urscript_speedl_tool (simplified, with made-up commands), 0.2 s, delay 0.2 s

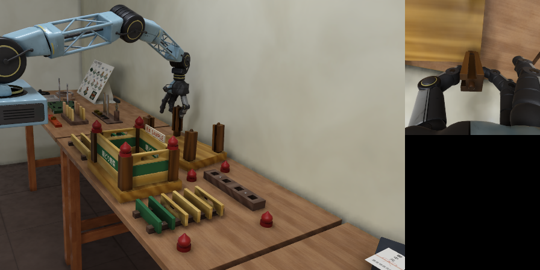R -94 484 1902, 1 100 2, -70 -1 72, 30, tips 0 -28 174, 30 95 176, 0 26 177, -30 94 176. Base. Camera 648, 2 30 95, 100 -7 0

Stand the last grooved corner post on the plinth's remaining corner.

speedl(in_tool([-0.002, -0.002, 0.058, 0.00, 0.00, 0.00]), a=5)
rq_move(229)
set_thumb([0.000, 0.000, 0.000])
set_index([0.000, 0.000, 0.000])
set_middle([0.000, 0.000, 0.000])
set_ring([0.000, 0.000, 0.000])
set_base([0.000, 0.000, 0.00])
